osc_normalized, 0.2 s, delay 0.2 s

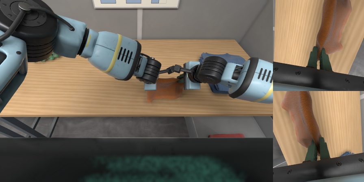R 516 -211 978, 57 17 -81, 82 0 58, 9. L 513 -72 974, 56 -16 -81, -82 0 -57, 8. Base. Head 0 52. Camera 87 -1 1434, 62 0 -79, 0 -100 0

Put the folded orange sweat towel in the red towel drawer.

[0.000, 0.000, 0.000, 0.000, 0.000, 0.000, 0.92, 0.000, 0.000, 0.000, 0.000, 0.000, 0.000, 0.91, -0.270, -0.079, 0.000, 0.000, 0.000]
